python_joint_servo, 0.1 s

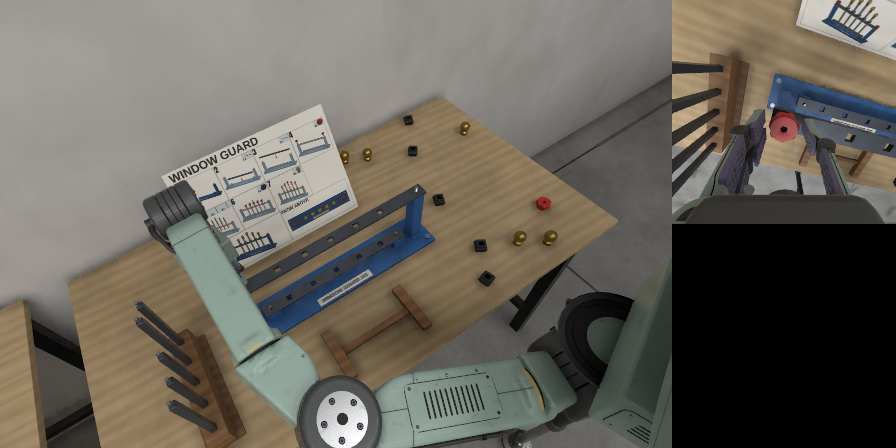R joints -57 102 79 72 82 104 167, 790 203 204, 0 0 -100, -8 -100 0, 47. Torso joints 596. Base. Camera 350 318 874, 43 -42 -80, -78 -62 -9
arm.servo_j([-0.988, 1.781, 1.375, 1.252, 1.423, 1.819, 2.914])
arm.gripper.move(0.047)
torso.move(0.596)
base.move(0.000, 0.000, 0.000)

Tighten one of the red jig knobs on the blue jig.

arm.servo_j([-0.990, 1.782, 1.381, 1.255, 1.421, 1.813, 2.809])
